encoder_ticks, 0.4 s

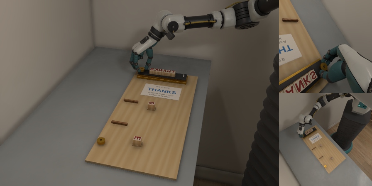R joints 2 53 86 57 -52 -7, 446 -534 46, -1 0 -100, 100 4 -1, 19, tips 15 30 124, 24 63 125, 6 64 125, -9 40 63, -21 40 57. Torso joints 398. Base. Camera 774 592 654, -23 -81 -53, -96 26 1
2066,2655,3027,2700,1455,1973,19,15,30,124,24,63,125,6,64,125,-9,40,63,-21,40,57,398,0,0,2048

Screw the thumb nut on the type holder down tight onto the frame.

2074,2536,3082,2267,1325,2528,4,16,39,122,23,59,124,6,58,123,-10,40,59,-21,41,53,398,0,0,2048
